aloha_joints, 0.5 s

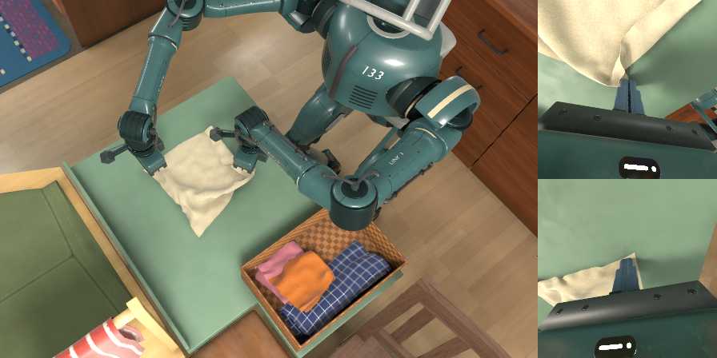R joints 97 24 -111 65 -76 76 36, 583 -172 13, 0 0 -100, 3 -100 0, 0. L joints 100 10 -106 102 97 -74 30, 375 -27 22, -1 0 -100, -87 -50 0, 1. Torso joints 247. Base. Camera 734 437 1212, -28 -31 -91, -79 61 4
[1.747, 0.166, -1.854, 1.774, 1.701, -1.289, 0.517, 0.01, 1.687, 0.414, -1.942, 1.127, -1.332, 1.327, 0.630, 0.00, 0.247, 0.000, 0.000, 0.000]

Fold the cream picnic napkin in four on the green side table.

[1.763, 0.203, -1.815, 1.822, 1.718, -1.323, 0.308, 0.02, 1.682, 0.413, -1.943, 1.125, -1.333, 1.322, 0.628, 0.00, 0.247, 0.000, 0.000, 0.000]
